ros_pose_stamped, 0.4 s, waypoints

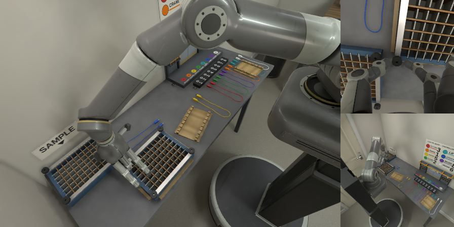R 559 465 879, 0 0 -100, -100 -1 0, 32, tips 0 -29 176, 30 122 159, 0 27 178, -30 125 157. Base. Camera 165 565 1556, 43 -47 -77, -79 -61 -7
pose: {position: {x: 0.5587, y: 0.4647, z: 0.8790}, orientation: {x: 0.710, y: -0.705, z: 0.000, w: 0.000}}
gripper: {position: 0.0320}
thumb: {thumb_x: 0.0000, thumb_y: -0.0288, thumb_z: 0.1759}
index: {index_x: 0.0303, index_y: 0.1223, index_z: 0.1592}
middle: {middle_x: 0.0000, middle_y: 0.0265, middle_z: 0.1778}
ring: {ring_x: -0.0303, ring_y: 0.1247, ring_z: 0.1568}
base: {forward: 0.0000, left: 0.0000, turn_left: 0.000}

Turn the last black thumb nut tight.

pose: {position: {x: 0.5588, y: 0.4647, z: 0.8698}, orientation: {x: 0.706, y: -0.708, z: -0.001, w: 0.000}}
gripper: {position: 0.0322}
thumb: {thumb_x: 0.0000, thumb_y: -0.0287, thumb_z: 0.1760}
index: {index_x: 0.0303, index_y: 0.1254, index_z: 0.1561}
middle: {middle_x: 0.0000, middle_y: 0.0261, middle_z: 0.1779}
ring: {ring_x: -0.0303, ring_y: 0.1242, ring_z: 0.1574}
base: {forward: -0.0001, left: 0.0001, turn_left: 0.000}
